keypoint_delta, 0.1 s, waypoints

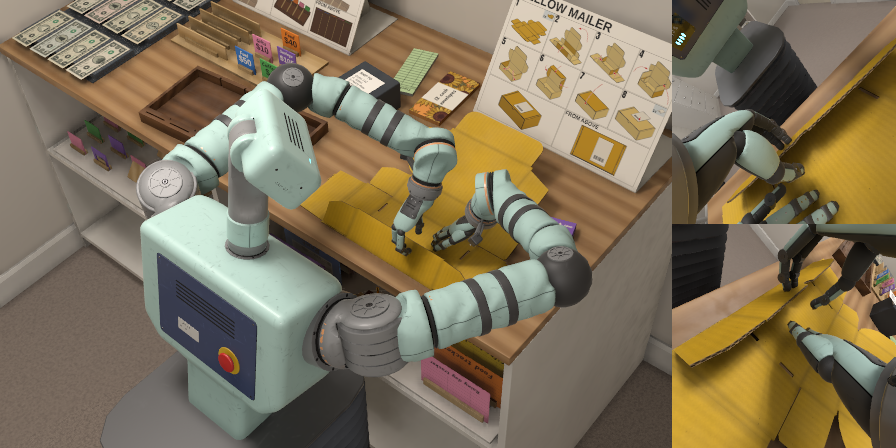R 152 1413 1230, 23 95 -19, -70 30 65, 26, tips 47 87 62, 23 119 82, 3 132 82. L 39 1374 1256, 13 98 16, 64 -21 74, 31, tips 13 -18 105, 18 -59 105, 3 -63 106. Base. Camera 2230, -6 72 69, 100 8 0

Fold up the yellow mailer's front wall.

R497507500497500503517494483t500500500i500501499m506486514 L507503507494503494501500501t500500500i500506499m500505499 B501500500
